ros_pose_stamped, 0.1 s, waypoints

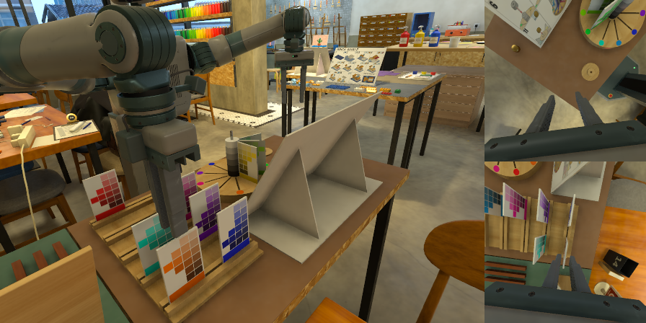R 761 -382 169, 0 0 -100, 100 -1 0, 21. L 503 304 190, 0 0 -100, -72 -70 0, 52. Base. Camera 1090 -546 431, -65 63 -43, 71 70 -6
right_pose: {position: {x: 0.7607, y: -0.3817, z: 0.1693}, orientation: {x: 0.710, y: 0.704, z: 0.001, w: 0.002}}
right_gripper: {position: 0.0208}
left_pose: {position: {x: 0.5026, y: 0.3037, z: 0.1901}, orientation: {x: -0.921, y: 0.389, z: 0.001, w: 0.000}}
left_gripper: {position: 0.0518}
base: {forward: 0.0000, left: 0.0000, turn_left: 0.000}

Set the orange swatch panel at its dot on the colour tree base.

right_pose: {position: {x: 0.7614, y: -0.3808, z: 0.1584}, orientation: {x: 0.710, y: 0.704, z: 0.001, w: 0.002}}
left_pose: {position: {x: 0.5028, y: 0.3044, z: 0.1898}, orientation: {x: -0.921, y: 0.389, z: 0.000, w: -0.002}}
base: {forward: 0.0001, left: 0.0003, turn_left: 0.000}
